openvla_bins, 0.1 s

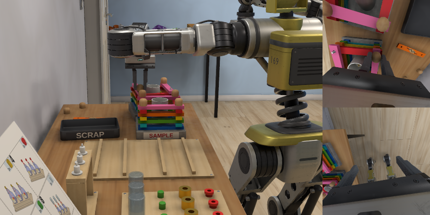R 333 -232 1768, -1 96 28, 97 -6 24, 110. L -80 -80 1654, -1 96 28, -100 2 -8, 26. Base. Camera 509, 1 -96 -28

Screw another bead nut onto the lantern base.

128 128 128 128 128 128 255 128 128 128 128 128 129 0 128 128 128
